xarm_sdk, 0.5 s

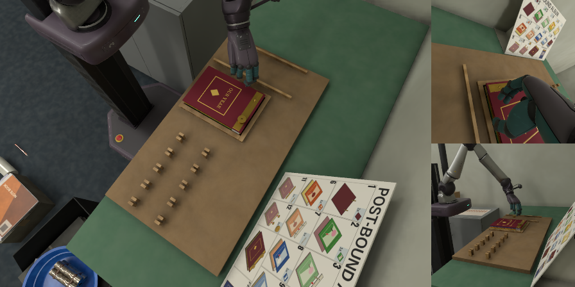R 528 120 93, 1 0 -100, 73 -69 1, 34, tips 15 22 124, 24 71 125, 7 71 125, -10 40 66, -21 39 60. Base. Camera 707 -290 702, -21 27 -94, 84 53 -4
arm.set_servo_cartesian([528.0, 120.0, 92.7, 179.7, -0.1, 46.5])
arm.set_gripper_position(301)
arm.move_thumb(14.6, 22.3, 123.9)
arm.move_index(24.0, 71.2, 125.1)
arm.move_middle(6.9, 71.4, 125.4)
arm.move_ring(-9.7, 40.3, 66.1)
arm.move_little(-21.0, 38.9, 59.9)
base.move(0.0, 0.0, 0.0)

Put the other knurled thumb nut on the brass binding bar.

arm.set_servo_cartesian([471.7, 233.2, 65.7, 179.8, -0.1, 85.7])
arm.set_gripper_position(300)
arm.move_thumb(14.7, 22.4, 124.0)
arm.move_index(23.8, 71.8, 125.1)
arm.move_middle(6.8, 71.3, 125.5)
arm.move_ring(-10.4, 40.2, 66.0)
arm.move_little(-21.2, 39.3, 59.5)
